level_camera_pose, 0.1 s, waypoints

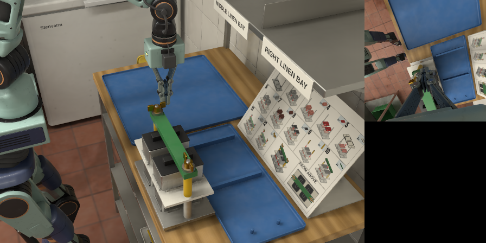R -49 739 1002, -1 100 0, 95 1 31, 0. Base. Camera 970, 0 64 77, 100 0 0
R488685501499600500595501531000 B500500500

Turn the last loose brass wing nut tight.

R482685503499600500595501531000 B499500500
